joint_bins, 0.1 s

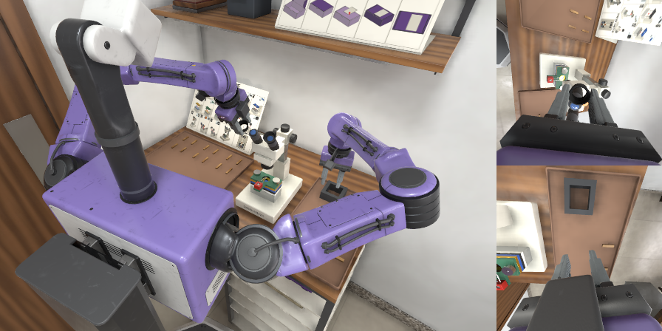R joints 123 54 51 95 -44 -93 57, 530 -311 172, 0 0 -100, 7 -100 0, 38. L joints 127 22 84 105 -52 -97 14, 464 -17 350, 46 -8 -88, 87 -13 47, 37. Torso joints 828. Base. Camera -203 -354 812, 69 33 -64, 43 -90 0

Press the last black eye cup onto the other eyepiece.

128 128 128 128 128 128 128 102 129 125 128 128 126 130 130 1 128 128 128 128
